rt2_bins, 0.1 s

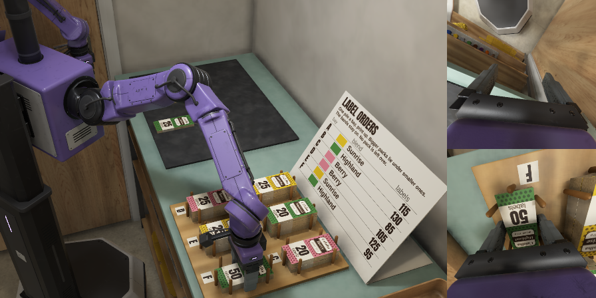R -17 -769 887, 0 0 -100, 57 82 0, 69. L 310 130 935, 0 0 -100, 26 97 0, 94. Base. Camera -640 -1158 1831, 64 46 -62, 58 -81 0

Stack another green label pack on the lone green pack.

0 129 128 129 128 128 128 68 128 128 128 128 128 128 0 128 128 128
